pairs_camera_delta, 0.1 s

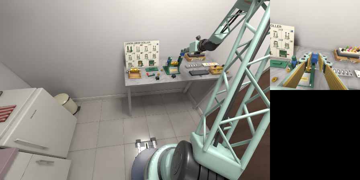R 516 -406 993, -10 -21 97, 99 -9 8, 29. Base. Camera 741, 0 -65 -76

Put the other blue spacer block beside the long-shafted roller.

position x=+0 y=+14 z=+16 rotation rx=+0.1 ry=+0.0 rz=+0.0 grip=-11 | base forward=+0 left=+0 turn_left=+0.0
